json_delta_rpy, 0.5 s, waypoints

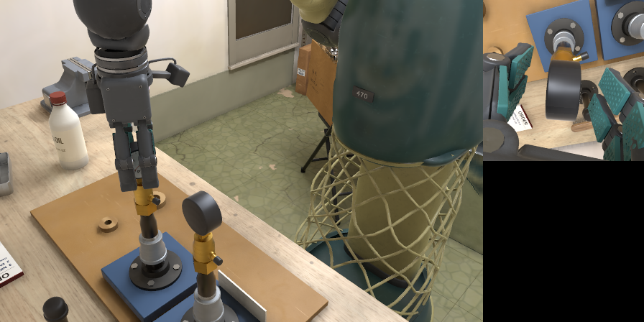R 843 39 261, 0 -1 -100, 50 87 -1, 69. Base. Camera 1080 528 620, -55 -62 -56, -74 67 0

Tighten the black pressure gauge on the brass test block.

{"arm": {"position": {"x": 0.1, "y": 0.2, "z": -0.6}, "rotation": {"roll": 0.4, "pitch": 0.3, "yaw": 65.5}}, "base": {"forward": 0.1, "left": 0.0, "turn_left": 0.0}}
